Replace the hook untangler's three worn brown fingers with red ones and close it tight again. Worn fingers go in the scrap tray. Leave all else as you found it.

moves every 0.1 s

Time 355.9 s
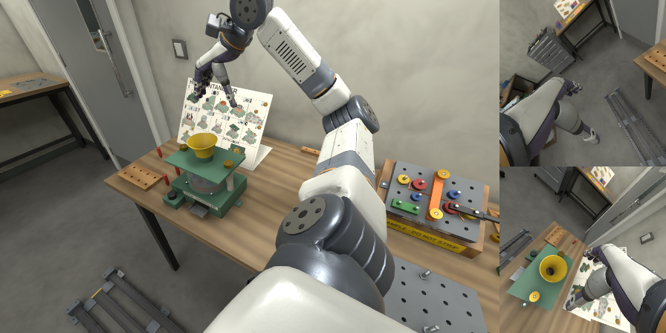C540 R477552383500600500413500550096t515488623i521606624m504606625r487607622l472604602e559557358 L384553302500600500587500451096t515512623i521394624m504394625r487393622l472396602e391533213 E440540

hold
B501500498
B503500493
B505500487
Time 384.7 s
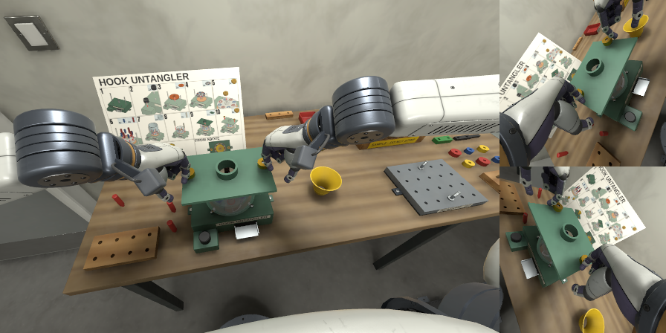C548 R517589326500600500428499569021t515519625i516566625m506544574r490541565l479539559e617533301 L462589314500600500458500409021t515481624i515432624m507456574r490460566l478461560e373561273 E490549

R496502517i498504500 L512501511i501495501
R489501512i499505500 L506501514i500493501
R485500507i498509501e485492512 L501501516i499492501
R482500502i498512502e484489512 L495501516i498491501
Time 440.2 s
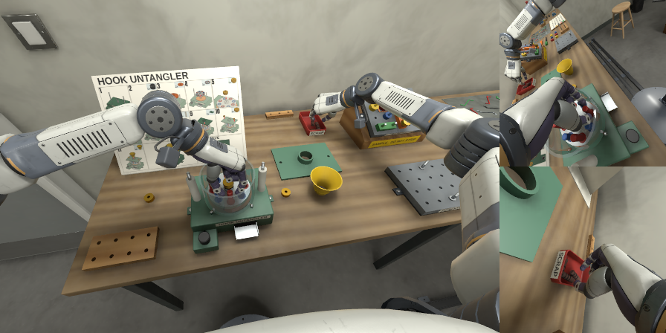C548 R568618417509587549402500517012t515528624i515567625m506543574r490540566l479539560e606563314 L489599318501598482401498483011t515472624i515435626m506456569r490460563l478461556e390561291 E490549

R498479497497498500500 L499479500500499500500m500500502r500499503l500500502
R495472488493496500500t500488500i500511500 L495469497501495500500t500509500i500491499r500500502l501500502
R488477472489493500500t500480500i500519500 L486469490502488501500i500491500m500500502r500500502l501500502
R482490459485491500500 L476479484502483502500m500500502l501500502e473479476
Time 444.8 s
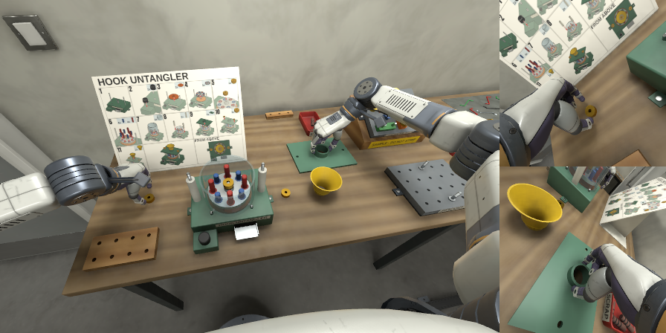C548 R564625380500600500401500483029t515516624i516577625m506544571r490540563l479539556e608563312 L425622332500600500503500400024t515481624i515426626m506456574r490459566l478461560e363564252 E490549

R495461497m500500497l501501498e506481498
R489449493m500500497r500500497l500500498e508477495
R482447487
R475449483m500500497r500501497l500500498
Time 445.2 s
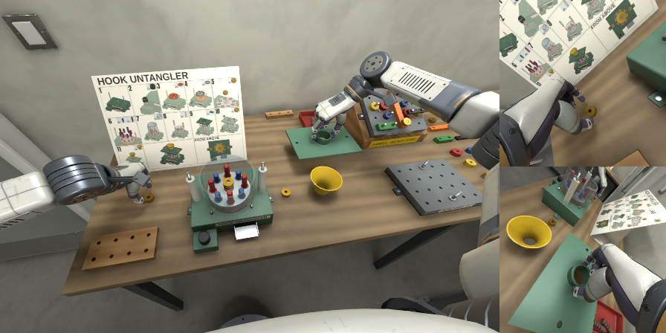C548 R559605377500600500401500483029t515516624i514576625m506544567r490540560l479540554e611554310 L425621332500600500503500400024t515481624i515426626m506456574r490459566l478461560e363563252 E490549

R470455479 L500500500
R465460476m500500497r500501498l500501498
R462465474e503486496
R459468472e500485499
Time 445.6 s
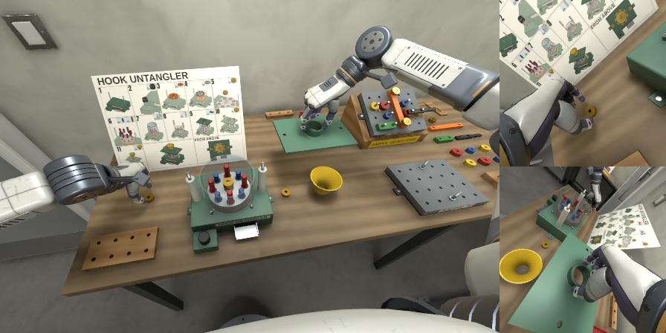C548 R545590368500600500401500483029t515516624i514576625m506544564r490541557l478541552e613549308 L425621332500600500503500400024t515481624i515426626m506456574r490459566l478461560e363563252 E490549

R458471471m500501499r499501499l500501499e497487502
R457473470e495488503
R457476470e493489505
R456478470m500501499r500502499e490489507
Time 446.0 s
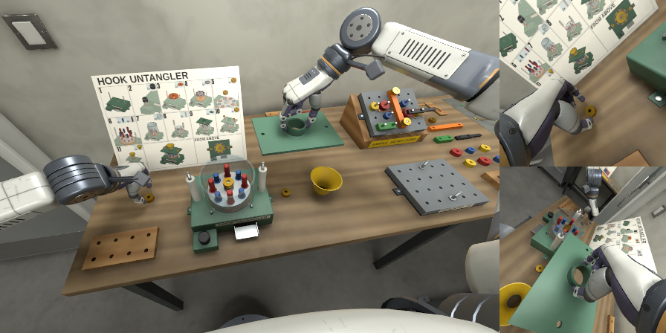C548 R528580356500600500402500483029t515516624i514576625m506545563r490542557l478542551e611544309 L425621333500600500503500400024t515481624i515426626m506456574r490459566l478461560e364564252 E490549

R455479470e487486509
R455481469
R455482469
R454484468
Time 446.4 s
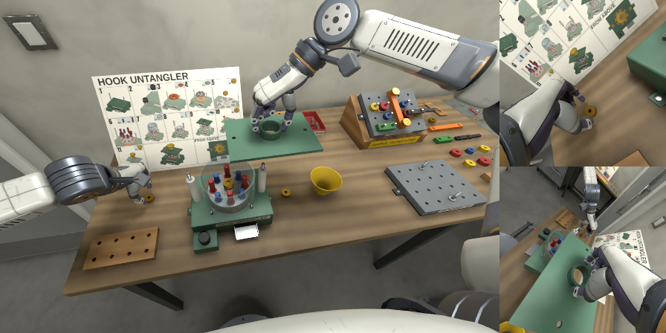C548 R510574344500600500402500483030t515516624i514576625m506545562r490543556l478542551e605539313 L425622333500600500503500400024t515481624i515426626m506456574r490459566l478461560e364564252 E490549

R454486468e476485513
R453490467e475483512
R456501469e474487512
R461515473e476495512
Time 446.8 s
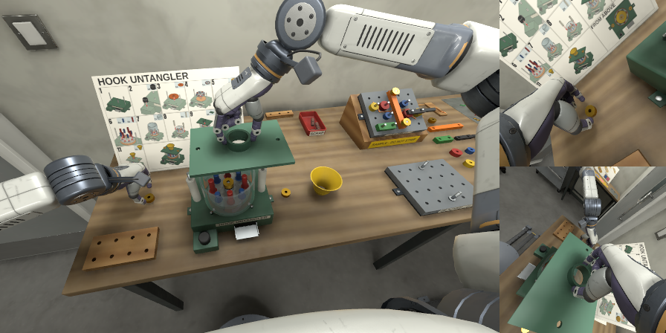C548 R492572331500600500402500483030t515516624i514576625m506545562r490543556l478542551e595533319 L425622333500600500503500400024t515481624i515426626m506456574r490459566l478461560e364564252 E490549

R472525481e483503510
R486527491e490509507
R497520498e498508503
R501510499
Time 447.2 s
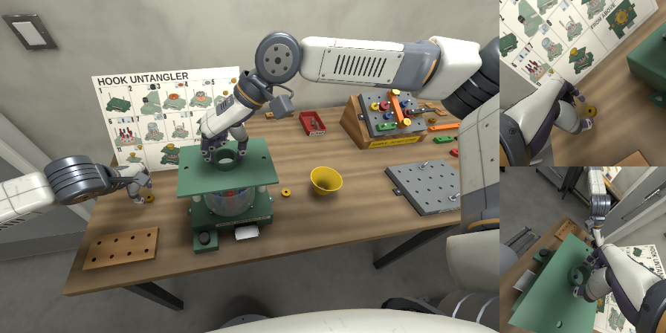C548 R487581328500600500402500483030t515516624i514576625m506545562r490543556l478542551e590535321 L425622332500600500503500400024t515481624i515426626m506456574r490459566l478461560e364564252 E490549

hold
hold
hold
hold
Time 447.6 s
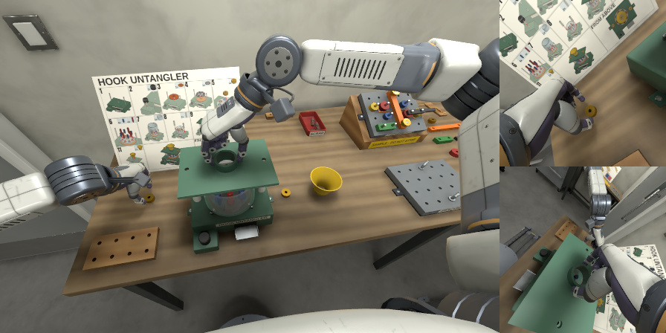C548 R487582328500600500402500483030t515516624i514576625m506545562r490543556l478542551e591536321 L425622333500600500503500400024t515481624i515426626m506456574r490459566l478461560e364564252 E490549

R499499501
R499500501499500499500
R499502501
R499504500
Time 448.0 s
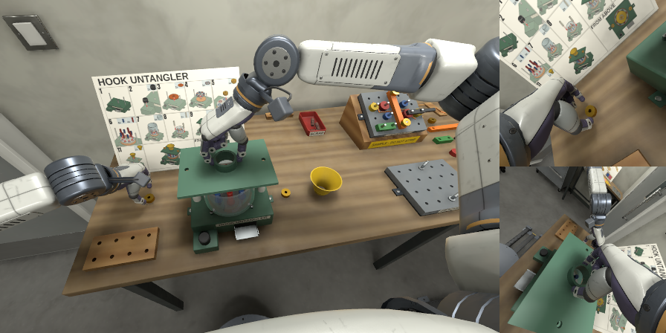C548 R486583328501600499402500483030t515516624i514576625m506545562r490543556l478542551e590536322 L425622333500600500503500400024t515481624i515426626m506456574r490459566l478461560e364564252 E490549

R500505500
R500505499
R500505500
R500505500
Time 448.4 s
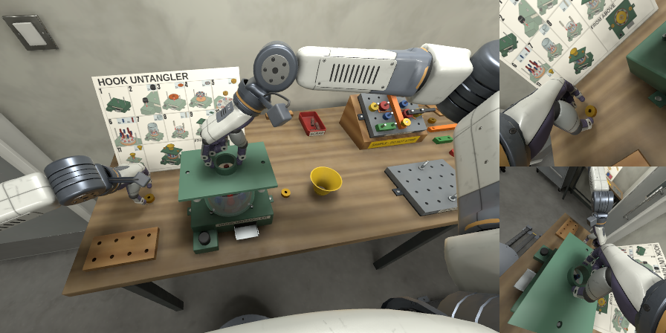C548 R486585328501600499402500483030t515516624i514576625m506545562r490543556l478542551e590537322 L425622333500600500503500400024t515481624i515426626m506456574r490459566l478461560e364564252 E490549

R500506500
R500506500
R500505499
R500504499
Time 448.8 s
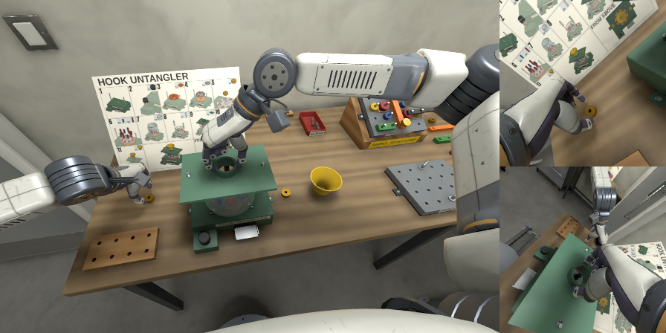C548 R486588328501600499402501483030t515516624i514576625m506545562r490543556l478542551e590539322 L425622333500600500503500400024t515481624i515426626m506456574r490459566l478461560e364564252 E490549

R500505500
R500505500
R500504500
hold
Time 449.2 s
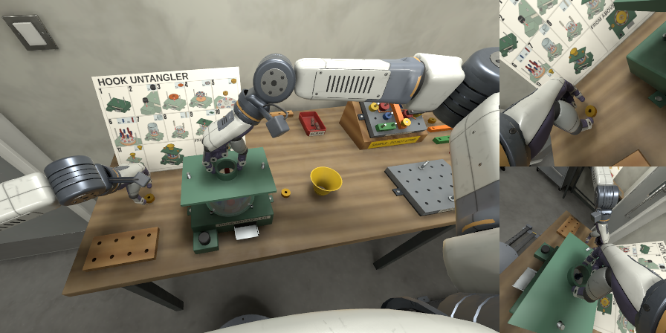C548 R486590328501600499402500483030t515516624i514576625m506545562r490543556l478542551e590540323 L425622333500600500503500400024t515481624i515426626m506456574r490459566l478461560e364564252 E490549

hold
R500501500t501528493i504473493
Rt500512498i501488498
Rt500499500i500501500
Rt500497500i500503500
Rt500496500i500504500
Rt500491500i500510500m500499504r500498503l501498502
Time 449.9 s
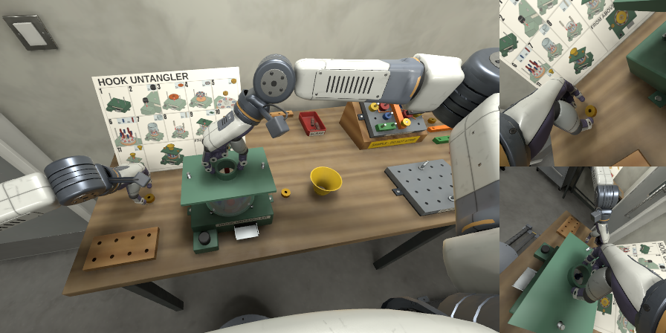C548 R486590328501600499402500483035t515512624i514579625m506545562r490543556l478542551e590540323 L425622333500600500503500400024t515481624i515426626m506456574r490459566l478461560e364564252 E490549

Rt500493500m500498507r500499503l501498503
Rt501496500i501505500m500499508r500498506l501498506
R500499499t501500500i501500500m500499507r500500504
R501486500500501500500t500501500m500500505r500499502
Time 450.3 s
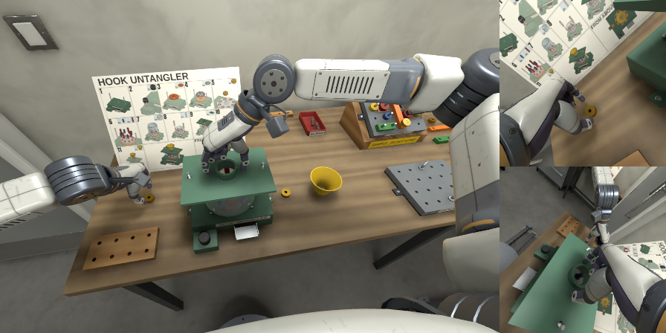C548 R486590328501600499402501483044t515506624i515587625m506544571r490541562l479539557e590540323 L425622333500600500503500400024t515481624i515426626m506456574r490459566l478461560e364564252 E490549

R502469500500503500500t500504500i500496500r500499504l500500503e502482495
R510457502500507500500t500512500i500488500r500499504e511476489
R522455504500511500500m500500501e521478483
R537463508500514500500t500502500i500497500e534486477
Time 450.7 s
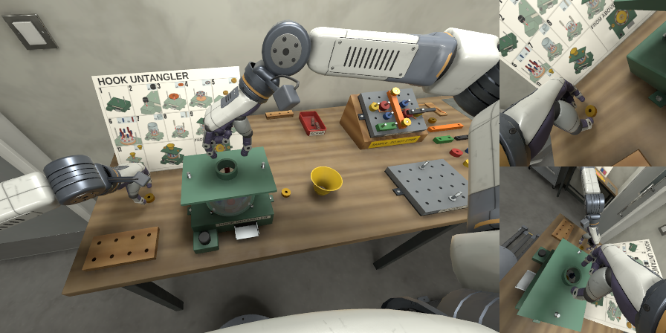C548 R490575329501600499400500491030t515515624i515577625m506543574r490540566l479539559e594532319 L425622333500600500503500400024t515481624i515426626m506456574r490459566l478461560e364563252 E490549

R549475511500514500500t500510499i501489499m500500498r500500499l500500499e541495472
R554492512500514500500t500502500i500498500m500501500r500500501l501500500
R554506512500514500500t500503500m500500501
R548522510500514499500r500500501l500500501
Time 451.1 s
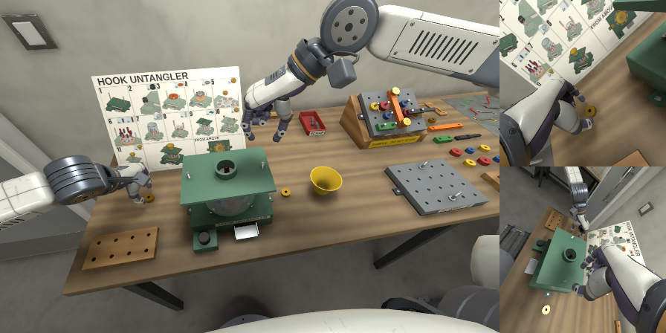C548 R510570333500600499401500511023t515520624i515573625m506544574r490540566l479539559e611533307 L425621333500600500503500400024t515481624i515426626m506456574r490459566l478461560e363564252 E490549

R541536509500514499500
R531548507500514500500e526520476
R523554505500514500500
R516556503501514500500
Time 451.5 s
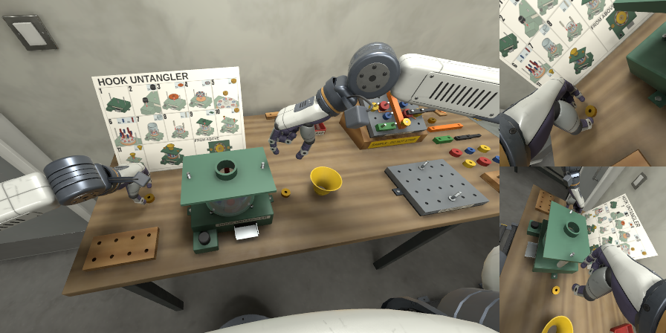C548 R524587336500600499405500530024t515520624i515574625m506543575r490540566l479539560e622542297 L425622333500600500503500400024t515481624i515426626m506456574r490459566l478461560e363564252 E490549

R511558502501514499500
R507558501500514500500
R505557501500514500500e500515501
R503550501501512500500e499511503
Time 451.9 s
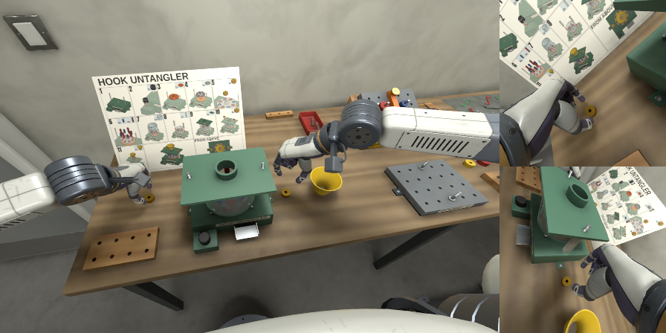C548 R527611337500600499412500548024t515520624i515574625m506543575r490540566l479539560e624549295 L425622333500600500503500400024t515481624i515426626m506456574r490459566l478461560e364564252 E490549

R501540500501509500500e497511505
R500524500501506500500
R500510500
hold
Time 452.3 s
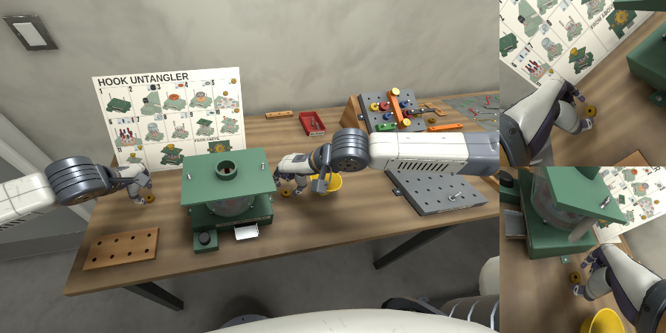C548 R528622337500600500417500556024t515520624i515574625m506543575r490540566l479539560e623553297 L425622333500600500503500400024t515481624i515426626m506456574r490459566l478461560e364564252 E490549

hold
R501504500 L500504500
R501509501 L500509500
R500512501 L500513500
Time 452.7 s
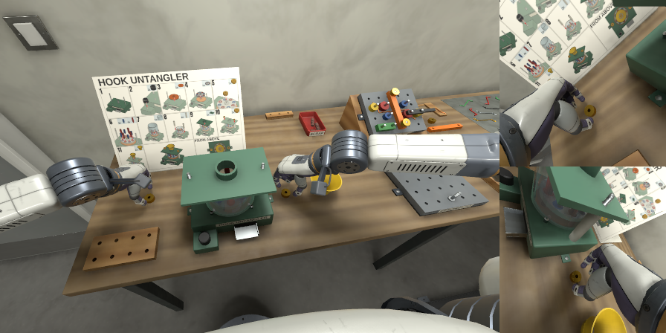C548 R528624337500600500417500556024t515520624i515574625m506543575r490540566l479539560e623553297 L425624333500600500503500400024t515481624i515426626m506456574r490459566l478461560e364564253 E490549

R500512501t500505500i500495500 L500512500t500495500i500506499
R500510500 L500510500
R500507500t500505500i500495500 L500507500t500495500i500505500
R500504500t500504500i500495500 L500504500t500496500i500503500
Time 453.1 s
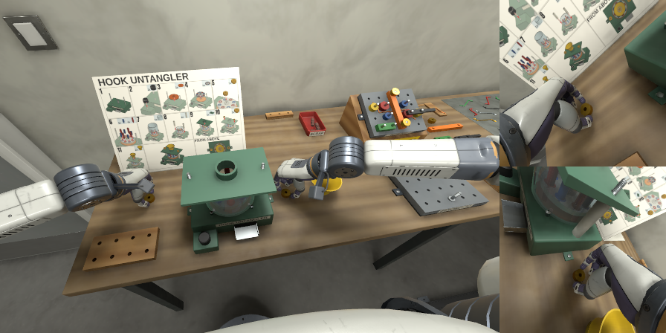C548 R528628337500600500417500556017t515524624i515570625m506543575r490540566l479539560e623555297 L425627333500600500503500400017t515476624i515431625m507456574r490459566l478461560e364566253 E490549

Rt500504500i500495500 Lt500496500i500503500
Rt500504500i500495500 Li500504500
Rt500504500i500495500 Lt500496500i500504500
Rt500502499i500497499 Lt500501500i500502500
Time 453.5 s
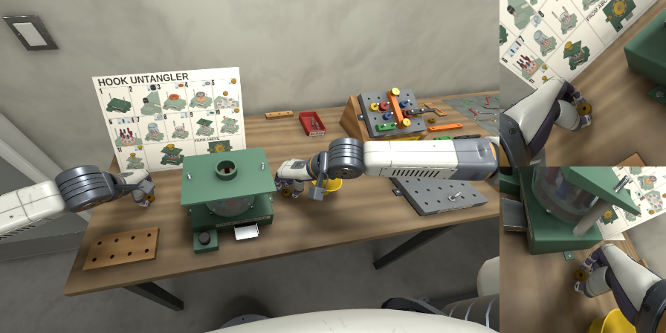C548 R528628337500600500417500556012t515528625i515566626m506543575r490540566l479539560e623555297 L425628333500600500503500400012t515473624i515434626m507456574r490459566l478461560e364566253 E490549

Rt500509498i501491497m500500498r500500498l500500498 Lt500494499i500505499m500500499l501500499
Rt501515496i502485495m500500497r500500497l501500497 Lt501488497i502512497m500500497r500500497l501500497
R500491500t501517495i502484495m500500497r500500497 L501492500t501483495i502516495
R499477500t502517495i503484495m500500497r500500497l501501497 L502478499m500500497r500500497
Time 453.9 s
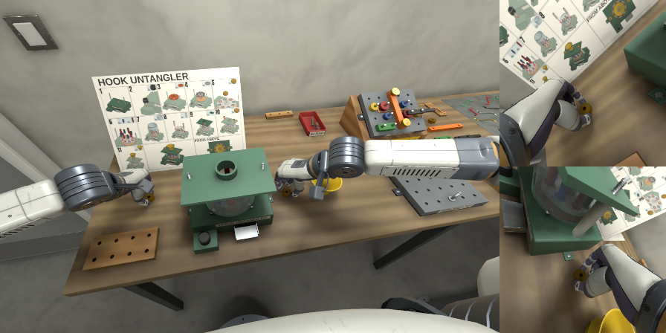C548 R528626337500600500417500556010t515529624i515564625m506544572r490540563l479539557e623555297 L426626332500600500503500400010t515471624i515436625m507456571r490459563l479461557e364566252 E490549

R498461500m500500497r500500497 L507463498t501483495i502517494m500500497r500500497l501500498
R497450499m500500497r500500497l500500498 L514453497m500500497l501499498
R494444498m500500497r500500497l500500498e500479498 L522450495t502483495m500500497r500500497l500500498e504481516
R490442497 L530451494i503516495m500500497r500500497l500500498
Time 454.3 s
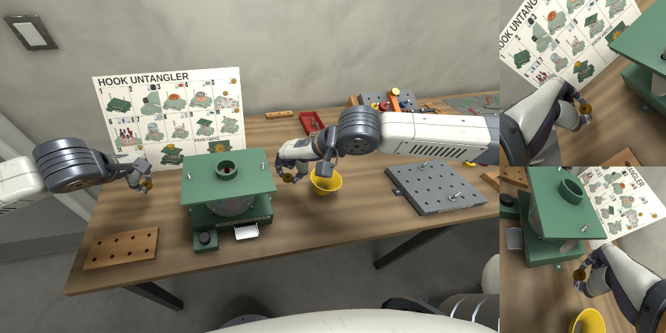C548 R526606337500600501417499556010t515529624i516564625m506544568r490540560l479540554e624549296 L432608331500600501503501400010t515471624i515436625m507456568r490460560l479460554e364560256 E490549

R485445496m500500497r500501497l500501498 L534455493
R478446494 L538457493m500500497r500499497l500499498
R471452493m500500497l500501498 L540460492
R464459491m500500497r499501498l500501498e473473524 L542462492499499500500
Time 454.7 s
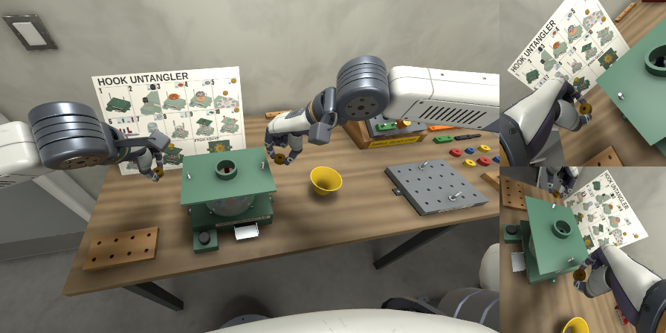C548 R517586334500600500417500556010t515529624i516564625m506544565r490541558l478541552e619540300 L447591328500600500503500400010t515471624i516436625m507456564r490459557l479460552e370554268 E490549

R466476491e473476522 L544465491m500499498r500499499l500499499
R477496494 L545469491
R489509497m500501499r500502499 L538483492
L526501495r499499499l500499499
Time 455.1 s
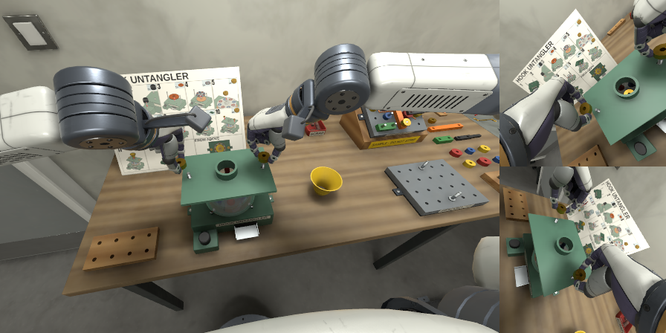C548 R508584332500600500417500556010t515529624i516564625m506544563r490542556l478542551e611534307 L463581325500600500504500400010t515471624i516436625m507455563r490458557l478459551e381546283 E490549

L513511497e509500509
hold
hold
hold
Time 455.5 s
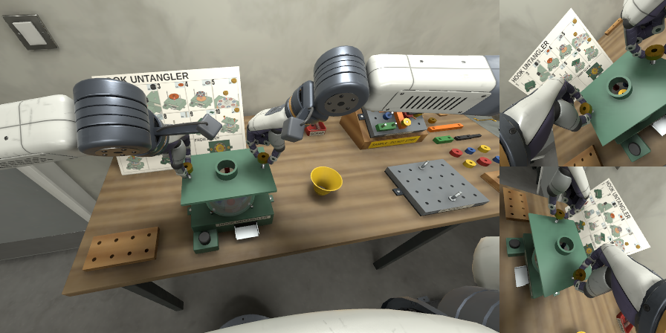C548 R508584332500600500417500556010t515529624i516564625m506545562r490543556l478542551e611534307 L465584324500600500504500400010t515471624i516436625m507455563r489457556l478458551e384546286 E490549

hold
hold
hold
R500501500 L500501500
R500502500t503517495i501484495 L500502501
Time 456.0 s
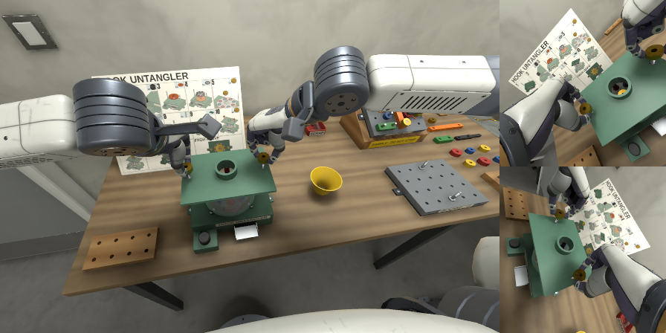C548 R508584332500600500417500556010t515529624i516564625m506545562r490543556l478542551e611535307 L465584324500600500504500400010t515471624i516436625m507455563r489457556l478458551e384546286 E490549

R500504500 L500504501
R500505500 L500505501
R500506500 L499506500
R500506500 L499506500
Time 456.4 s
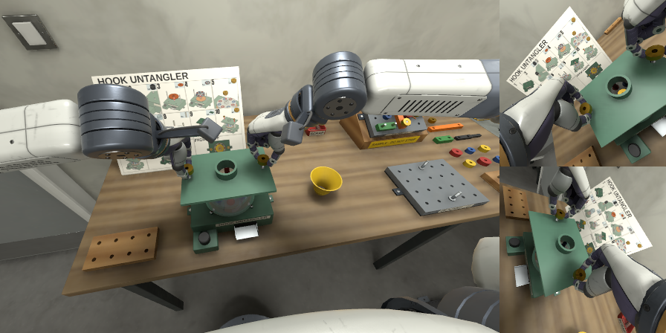C548 R508586332500600500417500556010t517529624i515564625m506545562r490543556l478542551e611535307 L465586324500600500504500400010t515471624i516436625m507455563r489457556l478458551e383547286 E490549

R500506500 L500506500t504483495r500499500
R500506500 L500506500
R500505500500502500500 L500505500500503500500
R500503500500509500500 L500503500500510500500
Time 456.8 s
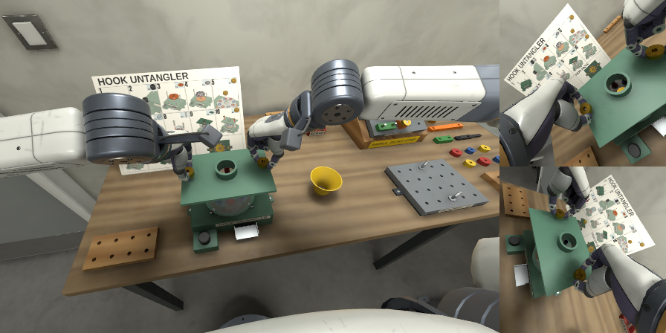C548 R508588332500600500418500557010t517529624i515564625m506545562r490543556l478542551e611537308 L465588324500600500503500400011t516472624i516436625m507455563r490457556l478458551e383549285 E490549

R500501500500517500500 L500501500500518500500
R500500500500526500500 L500501500500525500500
R500500499500531499500e482488512 L500501500500530500500
R500500499500533499500 L501501500500533500500t500483495
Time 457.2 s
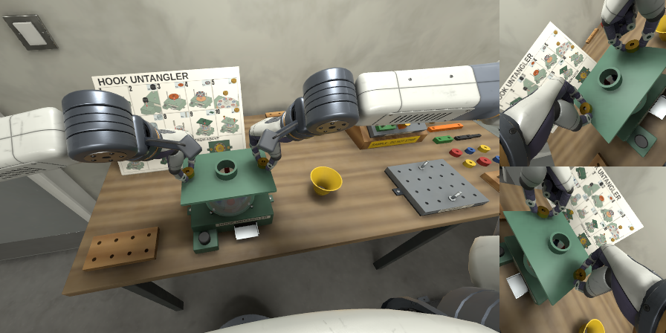C548 R508588332500600500439500579010t516529624i515565625m506545562r490543556l478542551e607534311 L465588324499600500472500404011t517471624i516436625m507455563r490457556l478458551e378551279 E490549

R500500500500529500500t501516495i503483495 L501501500500530499500
R500500500500518500500 L500501500500518499500
hold
hold
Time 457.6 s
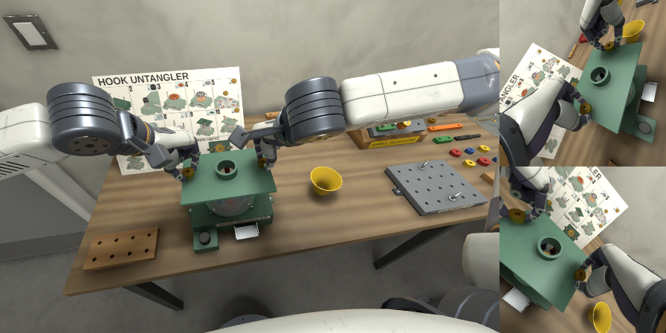C548 R509589332500600500463500593010t515529624i516565625m506545562r490543556l478542551e601531314 L465588324500600500447500415011t516471624i516436625m507455563r490457556l478458551e374553275 E490549

hold
R507500498500496500500t501510497i501490497e511499492 L504500493500496500500t500489497i501510497
R514500497500492500500t500502500i500498500 L507500486500492500500t500498500i500502500
R519500492500490500500t499498500i500501500 L506501480500491500500t501503500i500499500
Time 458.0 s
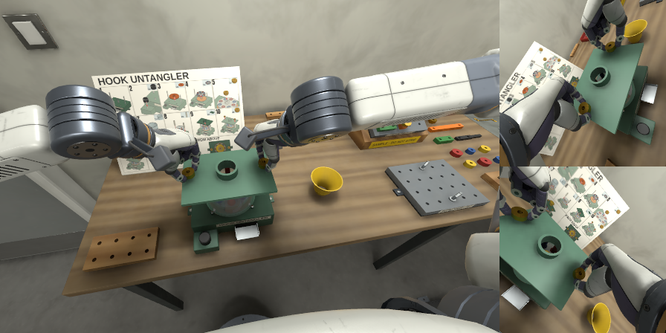C549 R511588331500600500458500591010t517530624i515567626m506545562r490543556l478542551e605531311 L466588322501600500451501413010t515469624i515432626m507455563r490457556l478458551e376552275 E490549

R519500487500490500500t498495500i500502499 L503501477500492501500t501507501i501500500
R513500483500490500500t500490500i501505499m500500502r500499501l500499501 L495501479t500511500i501498499m500500502r500501501l500501501e495495492
R506500482499489500500t500491500i501505499m500499506r500499502 L487501483i501497499m500501506r500500503l501503503
R499500485499489500500m500498507r500498506l501498505 L482501491i500496499r500501505l501503506
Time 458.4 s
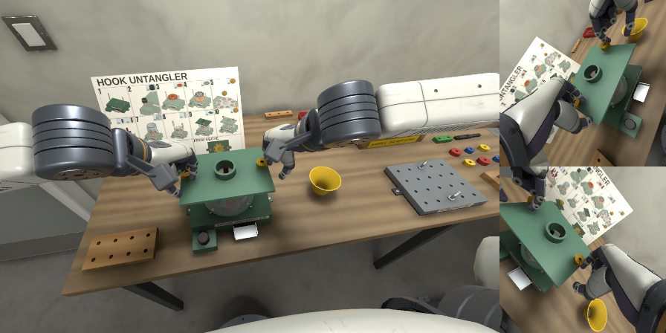C548 R516589326500600500446500584021t515522624i515573625m506544565r490542557l478541552e612534306 L464589315500600501457500410022t516479624i516427626m507456565r490457557l478459552e372551273 E490549

R495501488500489500500i501503500m500499507r500499504l501499504 L482501498i499497499m499500506r501503505l501501504
R490500490500489500500i502502500m500500506r500499507l501498504 L482500506t499501500m499500506r500502505l500500502
R485500495500489500500l500499504 L482500511i496496500r500501504l500500502
R484501503499489500500i501504501r500499504l500500504 L487502517
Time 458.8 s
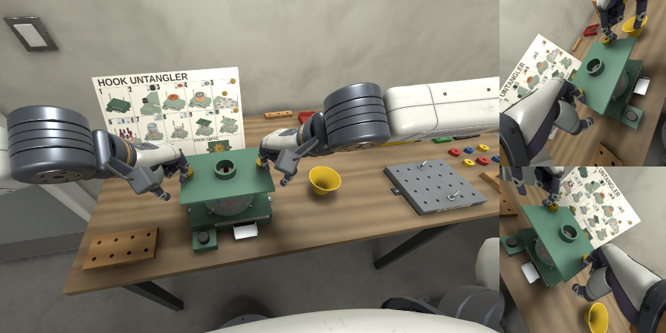C548 R514588323500600501435499576023t515520624i516572624m506543573r490541564l479539557e613535306 L459588316500600501456501410021t515481624i517432624m506456573r490460563l478461556e369552269 E490549

R486502509499490500500l500500502 L495503520i496490501m500500501r500500502
R491503514m500500501r500500501 L505502519499499500500i497489501r500500502l501500502
R494502516500497500500i499505501 L512501515i498489501
R500501516 L516501508
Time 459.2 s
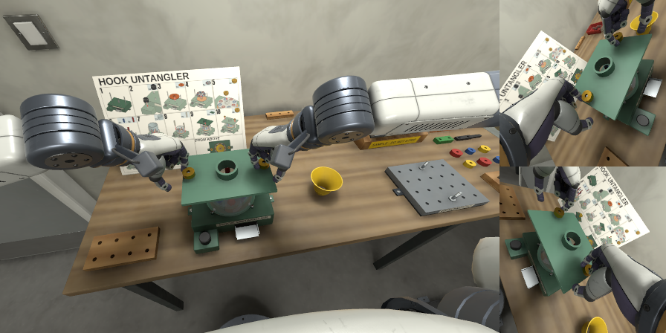C548 R510589325500600500428500569025t515520624i517576626m506543574r490540566l478539559e611535308 L460589321500600500458500409026t515481624i513422625m506456574r490460566l479461559e371552270 E490549

R505500515i498502500 L516500501i500497501l500500501
R510500513i498500500 L514500495i501503501
R514500509i498497499e509501490 L512499491i502506500
R515500502i499496499 L507500488
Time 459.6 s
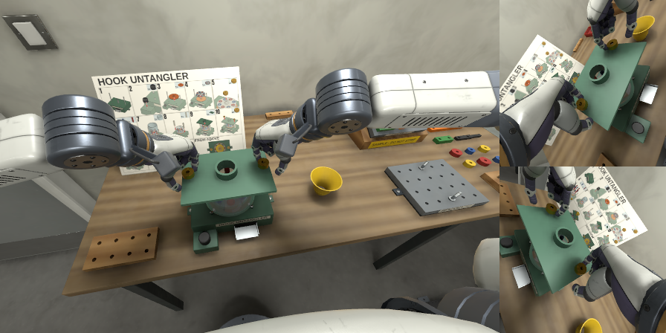C548 R512589330500600500428500569027t515519624i514579626m506543574r490540566l478539559e613536305 L465589320500600500457500409027t515481624i514420626m506456574r490460566l478461560e375552275 E490549

R514500496i500495499 L502500485i501506499
R511500490i500495500 L495500485i500507499
R507500487i501494500 L490500487i500508499
R501500485 L485500492
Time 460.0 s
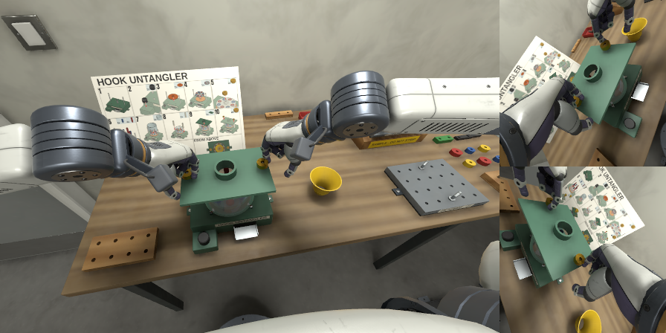C548 R517589328500600500428500570026t515519624i513578625m506543574r490540566l478539559e617538301 L464589315500600500457500410026t515481624i516422625m506456574r490460566l478461560e373552273 E490549

R495500484i502493500 L481500498i499508499
R488500485i502495500 L480500505
R483501490 L482501511
R482501499i501502500 L490502516i498496501e498499497
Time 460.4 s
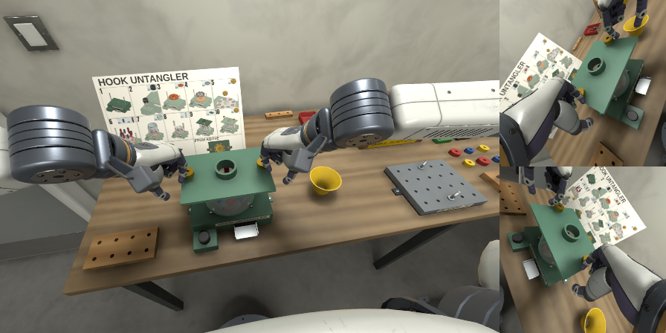C548 R515589323500600500428500569021t515519624i516569625m506543574r490540566l478539559e616537304 L459589316500600500457500410021t515481624i516433624m506456574r490460566l478461560e370553268 E490549

R484502506i500504500 L497502518i498494502e503497504
R489501511i500505500 L505502517i498492502
R493501514i499507501 L511502514i498489502
R499500517i499508501 L516501509i499488501
